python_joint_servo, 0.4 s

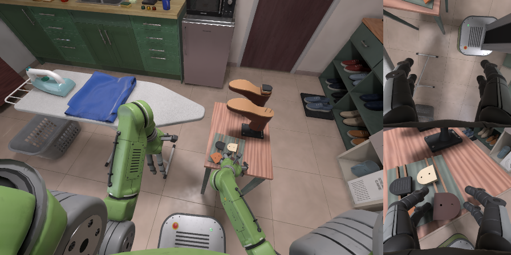R joints -28 -35 28 95 115 79 -43, 437 -189 38, 62 -38 -68, -53 -85 0, 70, tips 18 -43 147, 18 43 147, -18 43 147, -18 -43 147. L joints -3 -57 94 82 119 159 119, 361 151 226, 3 -13 -99, -100 -2 -3, 126, tips 18 74 147, 18 -74 147, -18 -74 147, -18 74 147. Torso joints 738. Base. Camera 102 7 813, 56 5 -83, 9 -100 0
right.servo_j([-0.481, -0.602, 0.492, 1.655, 2.000, 1.383, -0.754])
right.gripper.move(0.070)
right.move_thumb(0.018, -0.043, 0.147)
right.move_index(0.018, 0.043, 0.147)
right.move_middle(-0.018, 0.043, 0.147)
right.move_ring(-0.018, -0.043, 0.147)
left.servo_j([-0.050, -0.992, 1.635, 1.433, 2.076, 2.769, 2.069])
left.gripper.move(0.126)
left.move_thumb(0.018, 0.074, 0.147)
left.move_index(0.018, -0.074, 0.147)
left.move_middle(-0.018, -0.074, 0.147)
left.move_ring(-0.018, 0.074, 0.147)
torso.move(0.738)
base.move(0.000, 0.000, 0.000)

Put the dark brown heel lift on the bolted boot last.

right.gripper.move(0.053)
right.move_thumb(0.018, -0.035, 0.146)
right.move_index(0.018, 0.034, 0.146)
right.move_middle(-0.018, 0.034, 0.146)
right.move_ring(-0.018, -0.033, 0.146)
